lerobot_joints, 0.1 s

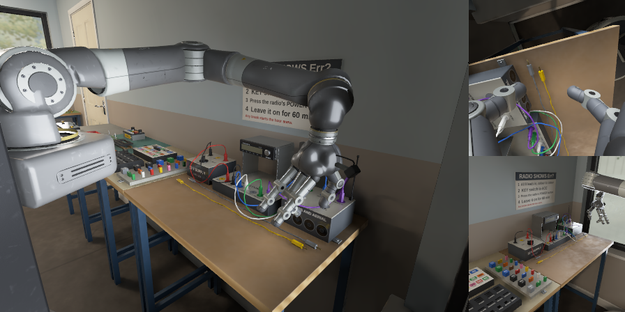R joints 15 80 -79 97 -65 -99 -36, 341 -500 1017, 8 5 -100, -71 70 -2, 63, tips 0 -44 170, 30 125 157, 0 42 172, -30 125 157. Torso joints 923. Base. Camera -263 -508 1323, 90 32 -29, 34 -94 1
{"j1.pos": 15.2, "j2.pos": 80.4, "j3.pos": -79.4, "j4.pos": 97.2, "j5.pos": -64.6, "j6.pos": -99.3, "j7.pos": -36.3, "grip.pos": 42, "thumb_x.pos": 0.0, "thumb_y.pos": -44.1, "thumb_z.pos": 169.6, "index_x.pos": 30.3, "index_y.pos": 124.9, "index_z.pos": 156.8, "middle_x.pos": 0.0, "middle_y.pos": 42.4, "middle_z.pos": 172.0, "ring_x.pos": -30.3, "ring_y.pos": 125.0, "ring_z.pos": 156.6, "t1.pos": 922.9, "forward.pos": 0.0, "left.pos": 0.0, "turn_left.pos": 0.0}

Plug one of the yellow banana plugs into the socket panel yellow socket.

{"j1.pos": 13.4, "j2.pos": 84.7, "j3.pos": -79.7, "j4.pos": 97.3, "j5.pos": -63.5, "j6.pos": -97.1, "j7.pos": -46.6, "grip.pos": 41, "thumb_x.pos": 0.0, "thumb_y.pos": -44.0, "thumb_z.pos": 168.8, "index_x.pos": 30.3, "index_y.pos": 125.0, "index_z.pos": 157.1, "middle_x.pos": 0.0, "middle_y.pos": 42.3, "middle_z.pos": 172.0, "ring_x.pos": -30.3, "ring_y.pos": 124.4, "ring_z.pos": 156.9, "t1.pos": 922.9, "forward.pos": 0.0, "left.pos": 0.0, "turn_left.pos": 0.0}
